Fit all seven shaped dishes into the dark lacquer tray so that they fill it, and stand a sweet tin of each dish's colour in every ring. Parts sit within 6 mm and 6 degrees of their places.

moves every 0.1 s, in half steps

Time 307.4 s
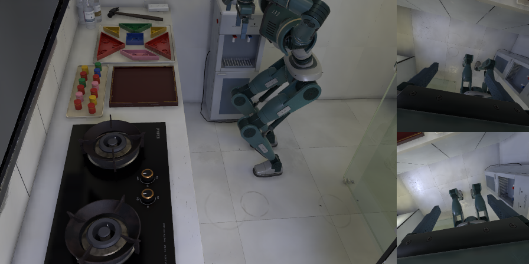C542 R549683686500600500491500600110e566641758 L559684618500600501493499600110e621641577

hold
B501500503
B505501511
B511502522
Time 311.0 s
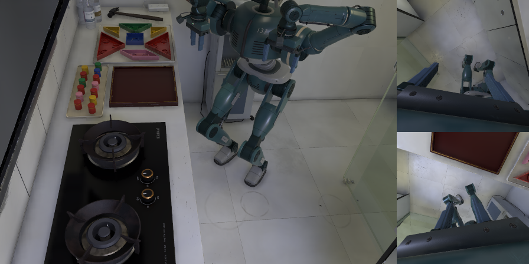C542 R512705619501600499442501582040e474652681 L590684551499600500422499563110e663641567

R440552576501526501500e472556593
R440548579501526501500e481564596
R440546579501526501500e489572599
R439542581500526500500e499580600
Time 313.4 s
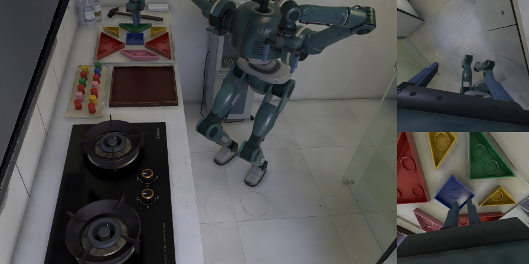C542 R431731722501600500550500586020e500690749 L591684551499600500422499563110e663641568

R433524580499520501500e474502484
R436536578500520500500
R452544557501514501500
R472548532501510501500
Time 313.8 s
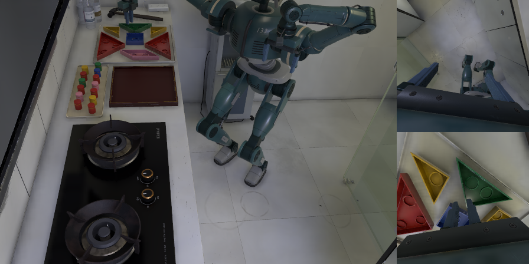C542 R420739737501600500561500579020e494691746 L590684551499600500422499563110e663641567

R487536512
R494516503
R499504499
hold
hold
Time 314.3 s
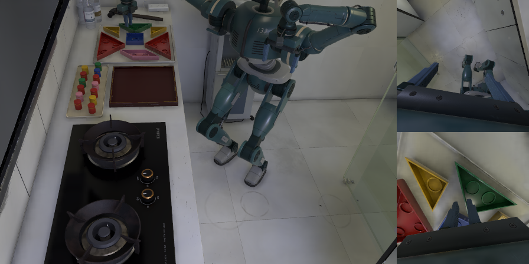C542 R419743738500600500562500579020e493691745 L590684551499600500422499563110e663641567

R501512501
R506528506499500501500
R506536506
R503534503
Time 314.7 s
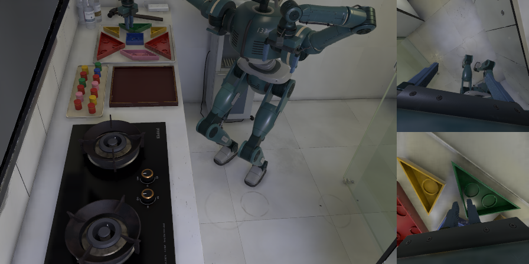C542 R419747739500600499562501578020e494691746 L590684551499600500422499563110e663641567

R499522499
hold
hold
R500500500500500500480
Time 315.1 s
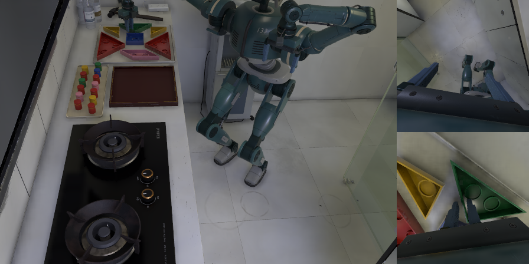C542 R419750739500600499562501578020e494691746 L590684551499600500422499563110e663641567

hold
hold
hold
R501498499
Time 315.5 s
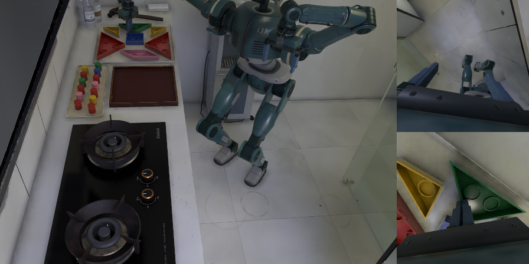C542 R419750739500600499562501578003e494691746 L590684551499600500422499563110e663641567

R500480500
R500456500
R502440487501510501500e497500500
R504438469501524501500
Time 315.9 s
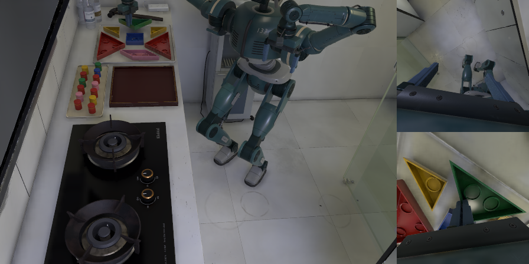C542 R419741737499600500566501575003e494691746 L590684551499600500422500563110e663641567

R503452451500532500500
R503474439499536499500
R504490435500538500500
R504496438500538500500
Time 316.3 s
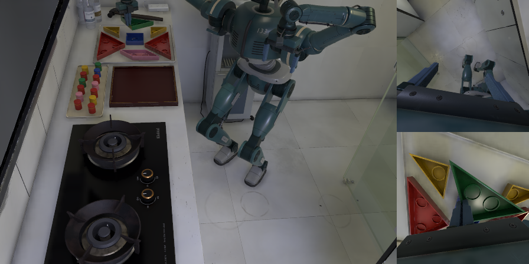C542 R420736724499600500584501555003e493690745 L590684551499600500422500563110e663641568

R504498441500540500500
R504498441500540500500
R506500442500538500500
R506500445499538499500
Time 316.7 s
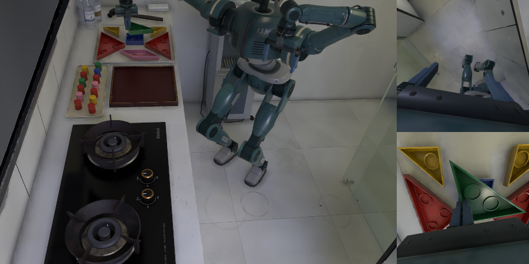C542 R421736712499600500596501528003e490691743 L590684551499600500422500563110e663641568

R504500446499540499500
R503498448500538500500
R503498448500538500500
R504500449500540500500
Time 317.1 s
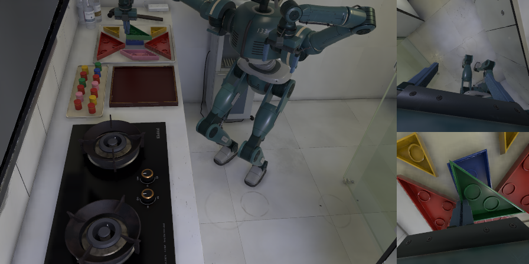C542 R422735702499600500600501503003e487691740 L590684551499600500422499563110e663641568

R504500449499540499500
R504498449499538499500
R504498449500538500500
R504500449500538500500
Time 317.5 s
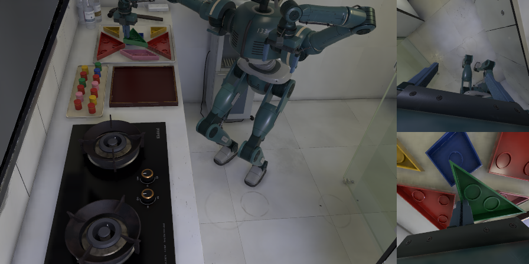C542 R423736689500600499596500471003e483692736 L590684551499600500422499563110e663641568

R504500449500540500500
R504498449500540500500
R504498449500538500500
R503500448500538500500
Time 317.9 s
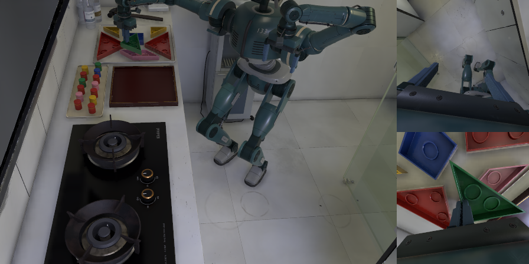C542 R424735680499600500585500448003e478694731 L590684551499600500422499563110e663641568

R504500449500538500500
R504498446499540499500
R504498446499540499500
R504500446500538500500
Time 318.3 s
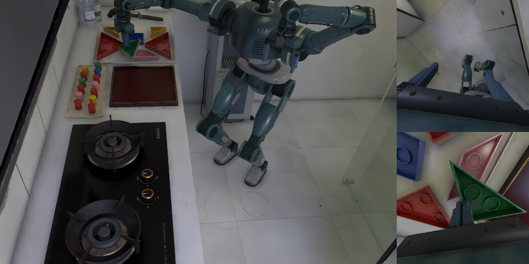C542 R425736667500600500564500423003e473695724 L590684551499600500422499563110e663641568

R504500444500538500500e477502467
R503498442500538500500e477500464
R504498441500538500500e477502461
R504500438500540500500e478504457
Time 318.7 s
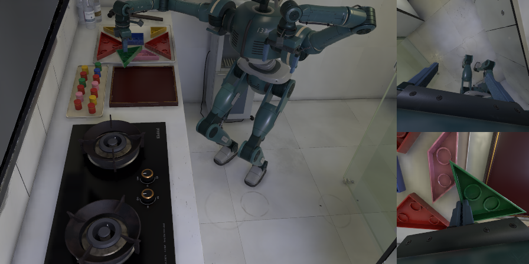C542 R426736654500600500539500408003e469696716 L590684551499600500422499563110e663641567

R504500435499540501500
R506502431499538501500
R506510436499530499500
R506518448499520499500
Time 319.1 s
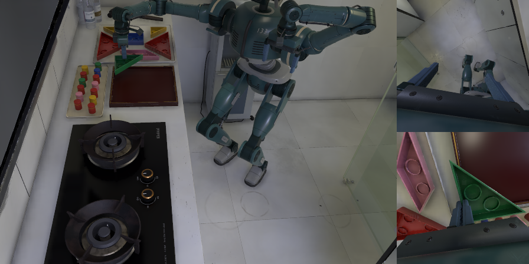C542 R427737642500600500517500401003e465697705 L590684551499600500422499563110e663641568

R502516468500510500500
R500506486
hold
hold
hold
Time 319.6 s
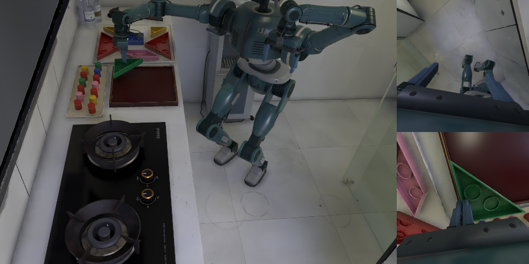C542 R427739637500600500512500401003e464698701 L590684551499600500422499563110e663641568

R500508503497502500500
R501516504
R501522504497500500500
R500522500
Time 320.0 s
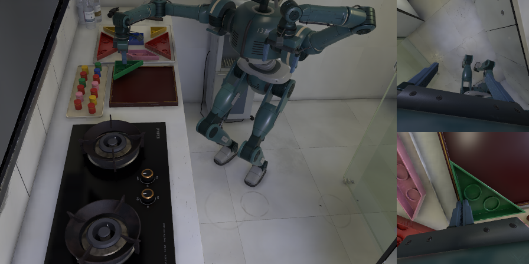C542 R427742638500600498511498401003e464699703 L590684551499600500422499563110e663641568

R500522500
R500522500
R499522501
R496518504
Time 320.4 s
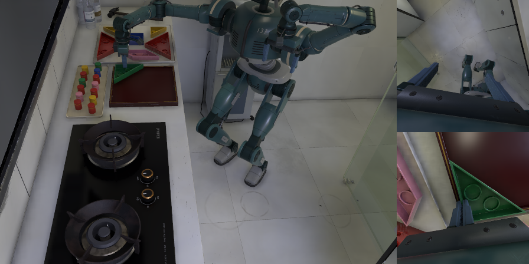C542 R427747638500600498511498401003e464700704 L590684551499600500422499563110e663641568

R497508503
R499502501
hold
hold
R500500500500500500517
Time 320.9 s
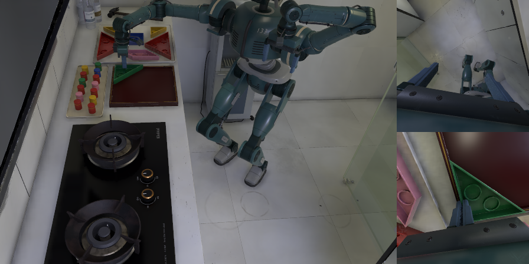C542 R427748638500600498511498401004e465700704 L590684551499600500422499563110e663641568

hold
hold
hold
R500488500
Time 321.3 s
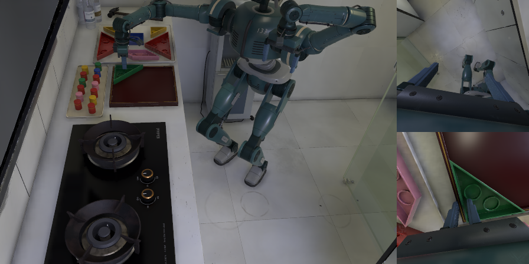C542 R427748638500600498511498401020e465700704 L590684551499600500422499563110e663641568

R501464501
R502452526
R505458567
R506474596
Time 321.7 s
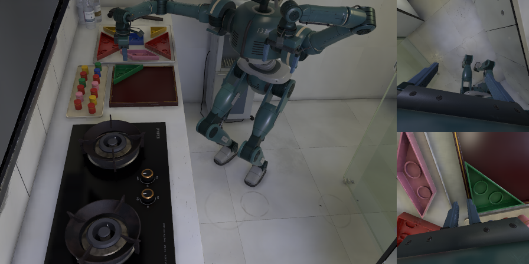C542 R427739647500600498511498401020e466698709 L590684551499600500422499563110e663641568

R507488609
R510496612501500499500
R511500611
R509500611
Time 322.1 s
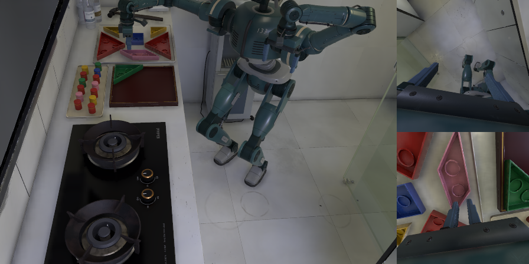C542 R429738668500600499511499401020e476695727 L590684551499600500422499563110e663641568

R507500612
R509502611
R509504608503500500500e557488554
R508510595
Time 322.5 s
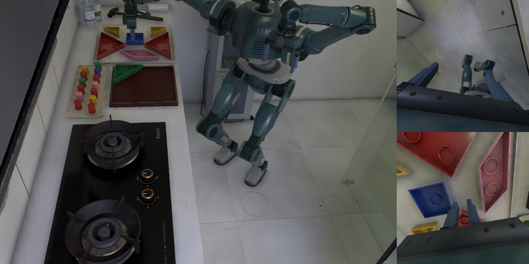C542 R431739695500600499511499401020e488691741 L590684551499600500422499563110e663641568

R505518567
R503520538
R501510516
hold
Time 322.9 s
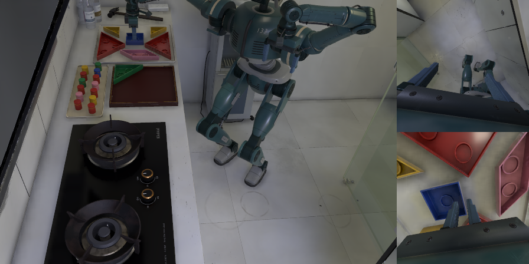C542 R431742702500600500512500401020e493690745 L590684551499600500422499563110e663641568

hold
hold
R501518499
R501534499
R500538500
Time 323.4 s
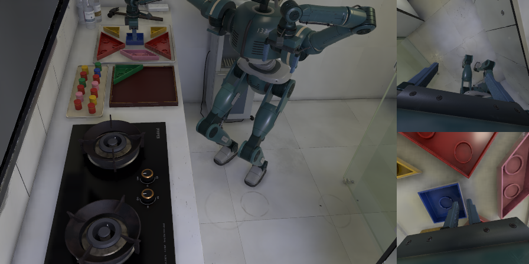C542 R431746702500600500511500401020e493689745 L590684551499600500422499563110e663641568

R500532500
R500518500
hold
R500500500
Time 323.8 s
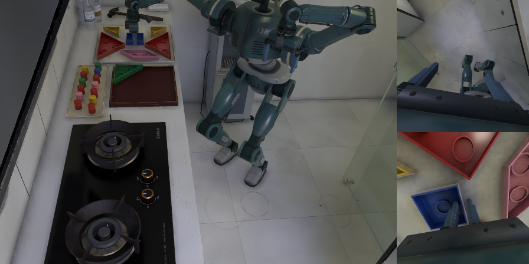C542 R431750702500600500511500401020e493689745 L590684551499600500422499563110e663641568

R500500500500500500480
hold
hold
hold
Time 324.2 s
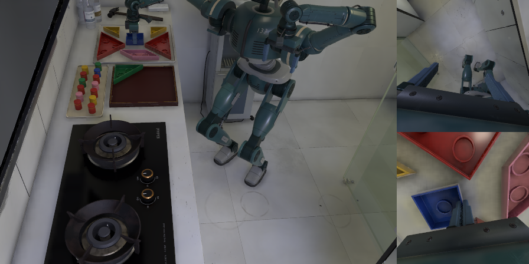C542 R431750702500600500511500401003e493689745 L590684551499600500422499563110e663641568

R500496500
R500476500
R502454496
R505440476500506500500
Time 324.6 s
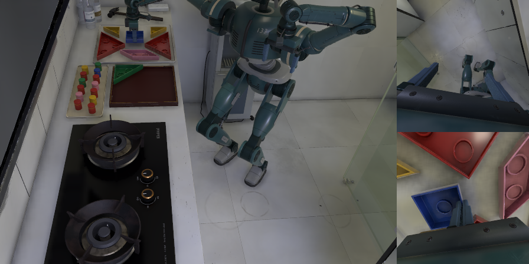C542 R431745702500600500511500401003e493689745 L590684551499600500422499563110e663641568

R505436451500512500500
R509454425500518500500e462516472
R514478407500524500500
R514494398500526500500
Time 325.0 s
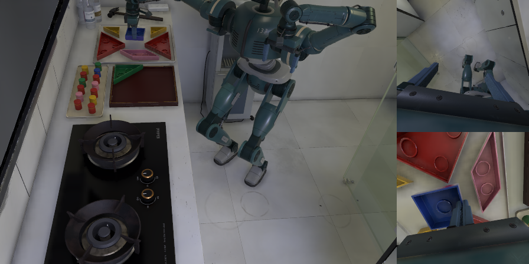C542 R434736687500600499498499400003e487691740 L590684551499600500422500563110e663641568

R515498397500526500500
R517500396500528500500
R517500396500530500500
R515500397500532500500
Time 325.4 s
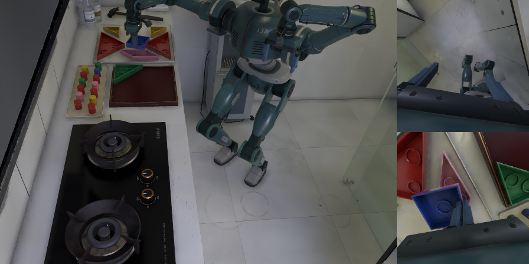C542 R437735665500600500478500403003e476694728 L590684551499600500422500563110e663641568

R515500397500532500500
R514498396500530500500
R514498396500528500500
R515500397500528500500
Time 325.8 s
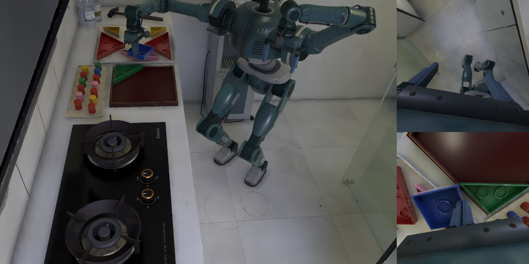C542 R441735642500600500456500410003e467698711 L590684551499600500422500563110e663641568

R517500399499528501500
R515502400499524501500e478502413
R514506407500520500500
R510512427500514500500
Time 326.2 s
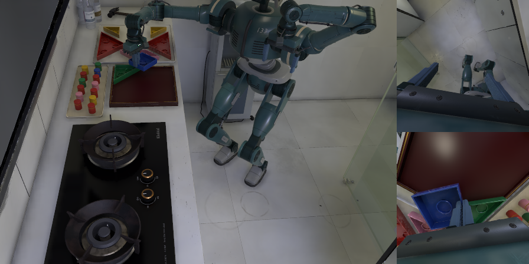C542 R444736621500600500441500419003e462699692 L590684551499600500422500563110e663640567

R508518451500508500500
R503512475
hold
hold
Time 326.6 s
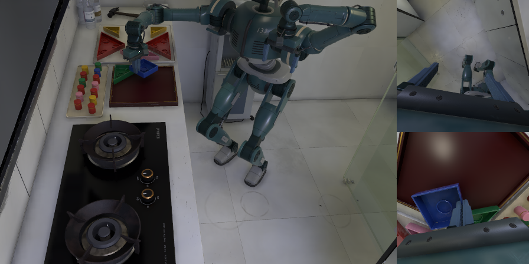C542 R445739614500600500438500422003e462700686 L590684551499600500422499563110e663641567

hold
hold
R501508501
R500516503497500500500
R499522501
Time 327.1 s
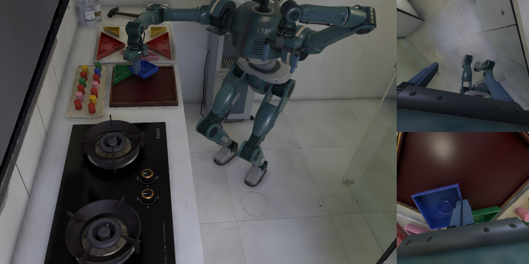C542 R445740614500600499438499422003e462701687 L590684551499600500422499563110e663641567

R499522501
R499522499
R497522500
R499520501
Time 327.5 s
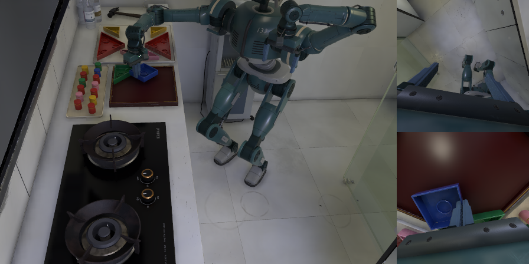C542 R445745614500600498438499422003e462702688 L590684551499600500422499563110e663641567

R498518504
R500510503
hold
hold
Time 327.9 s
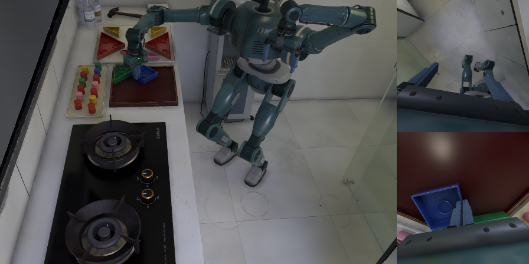C542 R445748615500600498438499422003e462703688 L590684551499600500422499563110e663641567

R500502500500500500517
hold
hold
hold
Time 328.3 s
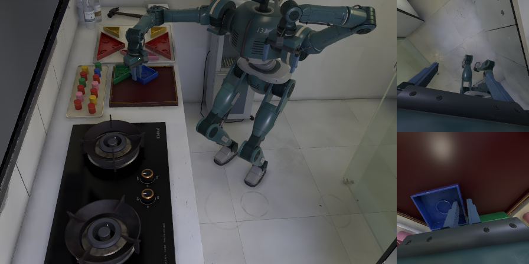C542 R445748615500600498438499422020e462703688 L590684551499600500422499563110e663641567

R501496501
R500474503
R501454510
R502454545500506500500
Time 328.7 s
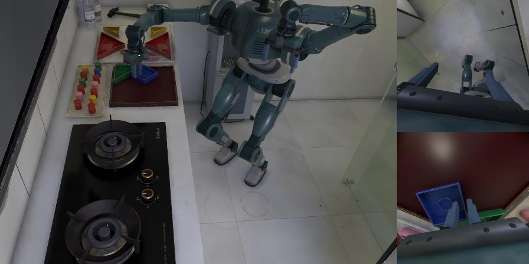C542 R445743616500600498438499422020e462702689 L590684551499600500422499563110e663641567

R505466584500512500500
R504482606500516500500
R504494609501518499500
R506500610501520499500
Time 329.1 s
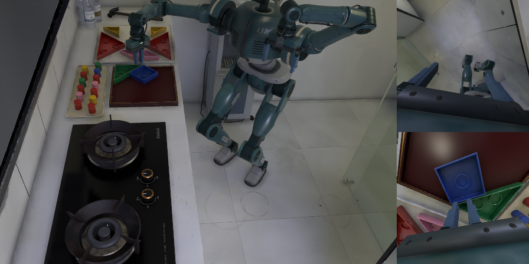C542 R445738636499600498430498429020e466699708 L590684551499600500422499563110e663641567

R507500612501520499500
R506500610501522499500
R504500609501522499500
R504500612500522500500
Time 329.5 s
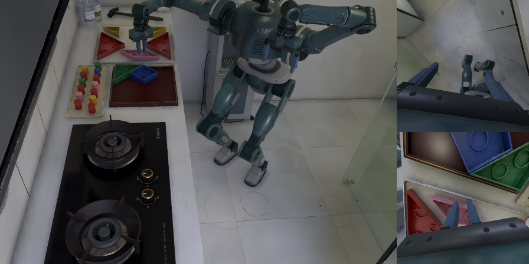C542 R446738660500600499419499441020e477694729 L590684551499600500422499563110e663641567

R506500610500522500500e569478575
R506500610501524499500e572482567
R506500610501524499500e575484561
R504500612501524499500e576480554
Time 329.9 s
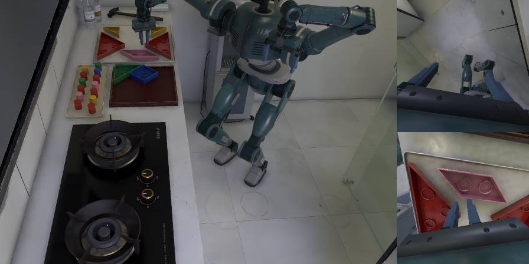C542 R447739684500600499410499456020e493689744 L590684551499600500422499563110e663641568

R503500610500522500500e574486546
R504500609500522500500
R504500612500522500500
R506500610501520499500
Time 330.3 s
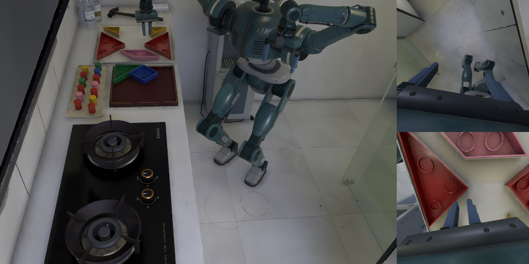C542 R448738705500600499405499470020e509686753 L590684551499600500422499563110e663640567

R506500610501520499500e558496520
R504502609503518500500e551498515
R505506603501516501500e541498511
R502514581500512500500e530500508
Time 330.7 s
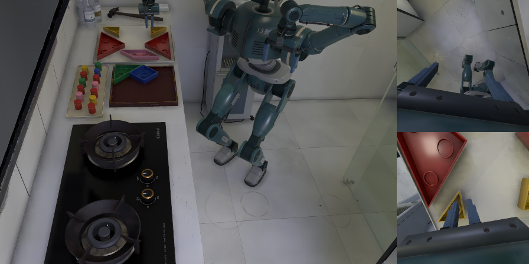C542 R449739731500600499401500485020e520685757 L590684551499600500422499563110e663641568

R503522552500508500500e515506505
R501516524
hold
R500500500
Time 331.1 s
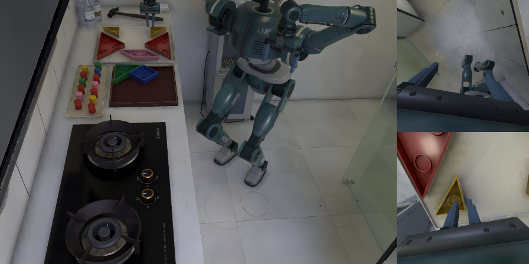C542 R449742738500600499401500488020e522686758 L590684551499600500422499563110e663641567

hold
R500502500
R500518500
R499534499
R499536499
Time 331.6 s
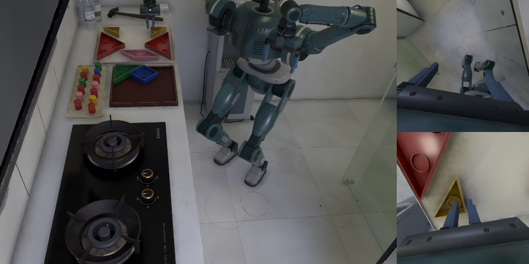C542 R449745738500600499401500488020e522686758 L590684551499600500422499563110e663641567

R500530500
R501518499
hold
hold
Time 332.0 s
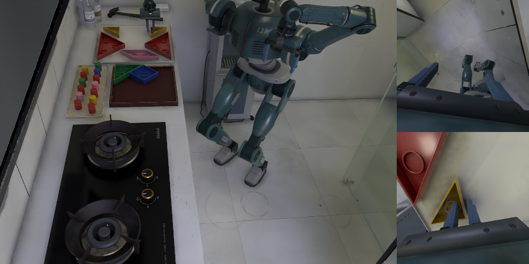C542 R449750738500600499401500488020e522687758 L590684551499600500422499563110e663641567

R500500500500500500480
hold
hold
hold
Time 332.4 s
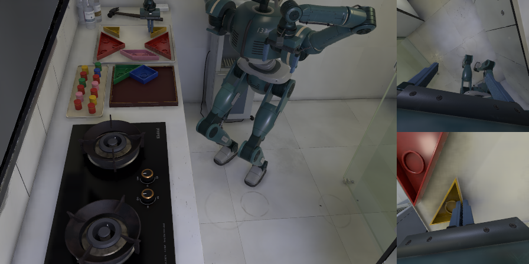C542 R449750738500600499401500488003e522687758 L590684551499600500422499563110e663641567

hold
hold
R500494500
R500474500
R500450497e503496500
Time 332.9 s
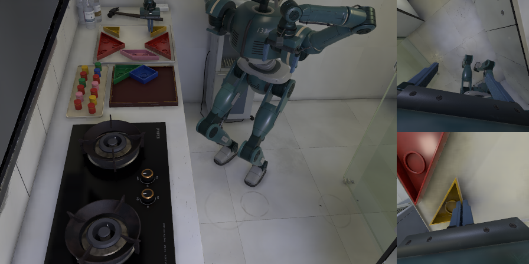C542 R449748738500600499401500488003e522686758 L590684551499600500422499563110e663641567

R503438480500488500500
R509442461500474500500
R513460444501466499500
R516480435501462499500
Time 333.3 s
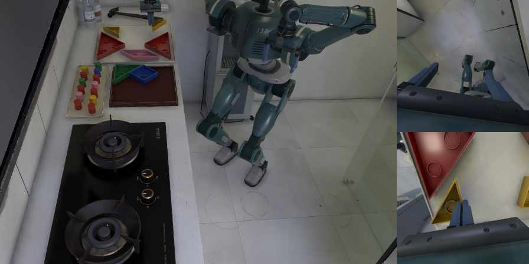C542 R451736731500600500404500473003e521684757 L590684551499600500422499563110e663641568

R514492434499460499500e487506498
R514496437497462500500e483510497
R513500438500462500500e479508495
R514500440500462500500
